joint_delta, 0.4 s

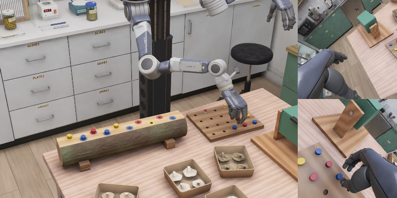R joints 9 55 -57 62 27 -63 29, 642 -20 929, -1 0 -100, 97 24 -1, 23, tips 15 28 124, 24 66 126, 7 65 125, -10 40 66, -21 39 60. L joints -29 104 62 105 -74 -104 -71, 458 320 1236, 0 0 -100, -100 0 0, 96, tips 15 12 123, 21 -106 124, 4 -106 125, -13 -107 122, -28 -104 102. Torso joints 654. Base. Camera 1801 -1053 1915, -76 40 -51, 47 88 -1

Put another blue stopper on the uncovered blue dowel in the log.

R499494499494495512501501t500500500m500500500r500500500l500500500 B500500500
